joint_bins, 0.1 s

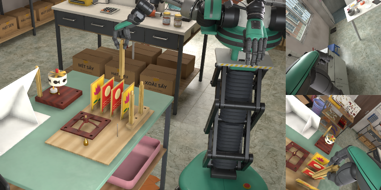R joints 63 116 -55 115 70 -106 107, 242 -608 384, 1 0 -100, -33 -94 -1, 13, tips 15 31 125, 24 60 126, 7 59 126, -10 42 56, -22 42 51. L joints 117 8 -88 81 -101 89 -106, 488 -92 483, 0 0 -100, -100 0 0, 96, tips 15 12 123, 21 -106 124, 4 -106 125, -13 -107 122, -28 -104 102. Torso joints 363. Base. Camera 1836 -378 1056, -86 -7 -50, -10 99 3

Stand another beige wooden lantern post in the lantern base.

128 136 121 120 128 140 117 1 128 128 128 128 128 128 128 128 128 128 128 128 128 128 128 128 128 128 128 128 128 128 255 128 128 128 128 128 128 128 128 128 128 128 128 128 128 128 128 128 128 128
